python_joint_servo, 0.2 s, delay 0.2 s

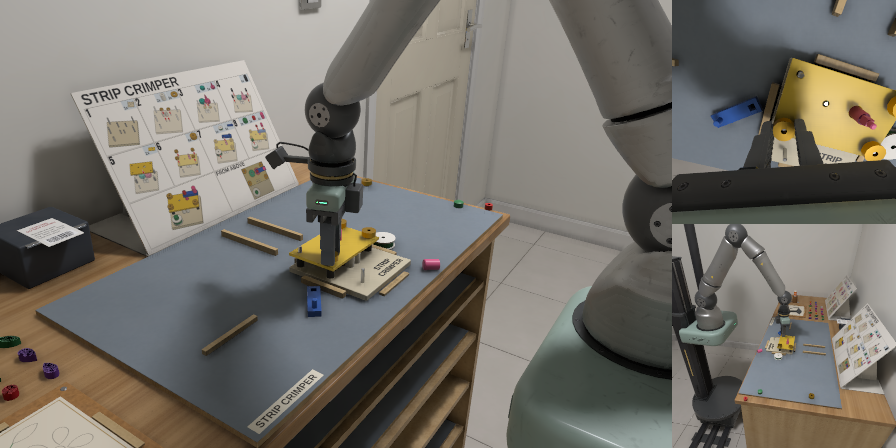R joints 0 27 3 119 -2 34 -16, 479 23 65, 0 0 -100, 37 -93 0, 23. Torso joints 496. Base. Camera 23 670 486, 51 -74 -43, -82 -57 1
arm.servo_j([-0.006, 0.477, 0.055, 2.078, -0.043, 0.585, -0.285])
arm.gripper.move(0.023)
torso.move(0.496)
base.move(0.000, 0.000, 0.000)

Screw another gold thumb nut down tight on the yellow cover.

arm.servo_j([-0.197, 0.485, -0.171, 2.074, 0.143, 0.595, 0.451])
arm.gripper.move(0.001)
